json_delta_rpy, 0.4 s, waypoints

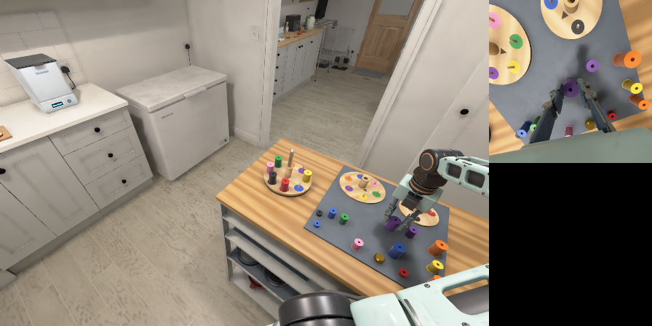R 294 -495 948, 4 -8 -100, -88 -47 1, 33. Base. Camera 1 115 1581, 74 -18 -65, -24 -97 0

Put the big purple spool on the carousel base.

{"arm": {"position": {"x": 144.9, "y": 59.3, "z": 23.1}, "rotation": {"roll": -0.1, "pitch": 0.1, "yaw": 0.0}, "grip": 0.20}}
